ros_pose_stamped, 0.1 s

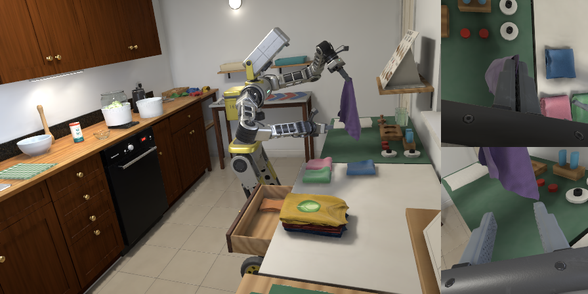R 418 -132 1009, 55 80 -21, 82 -57 -1, 44. L 526 44 1206, 56 -18 -81, -29 -96 2, 2. Base. Camera 478 -1814 1501, -34 89 -31, 94 31 -14
right_pose: {position: {x: 0.4177, y: -0.1321, z: 1.0091}, orientation: {x: -0.692, y: -0.358, z: -0.553, w: 0.295}}
right_gripper: {position: 0.0439}
left_pose: {position: {x: 0.5263, y: 0.0442, z: 1.2064}, orientation: {x: 0.941, y: -0.134, z: 0.305, w: 0.053}}
left_gripper: {position: 0.0017}
base: {forward: 0.0000, left: 0.0000, turn_left: 0.000}

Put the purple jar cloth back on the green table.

right_pose: {position: {x: 0.4129, y: -0.1213, z: 0.9945}, orientation: {x: -0.673, y: -0.360, z: -0.569, w: 0.305}}
left_pose: {position: {x: 0.5255, y: 0.0479, z: 1.2086}, orientation: {x: 0.947, y: -0.124, z: 0.292, w: 0.042}}
left_gripper: {position: 0.0002}
